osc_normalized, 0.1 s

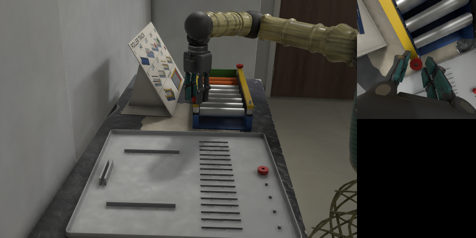R 643 -221 875, 0 0 -100, -70 71 0, 38. Base. Camera 720 989 1335, -1 -91 -41, -100 1 1

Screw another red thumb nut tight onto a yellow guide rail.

[0.000, 0.000, 0.000, 0.000, 0.000, 0.000, 0.32, 0.000, 0.000, 0.000]
